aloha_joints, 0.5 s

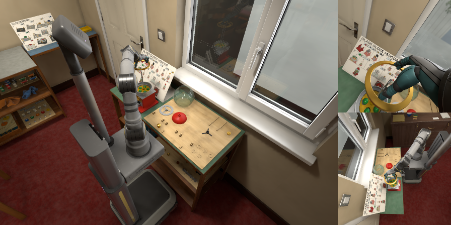R joints -57 11 -2 89 -33 46 77, 406 396 1173, 8 31 -95, 100 -1 8, 80, tips 12 -7 104, 20 88 105, 5 85 106. Torso joints 587. Base. Camera -232 -569 1920, 46 49 -74, 73 -68 0
[-0.989, 0.193, -0.033, 1.547, -0.579, 0.804, 1.343, 1.00, 0.012, -0.007, 0.104, 0.020, 0.088, 0.105, 0.005, 0.085, 0.106, 0.587, 0.000, 0.000, 0.000]

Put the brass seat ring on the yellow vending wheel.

[-1.055, 0.292, -0.101, 1.802, -0.840, 0.529, 1.699, 1.00, 0.015, -0.038, 0.085, 0.020, 0.090, 0.104, 0.003, 0.122, 0.089, 0.587, 0.000, 0.000, 0.000]
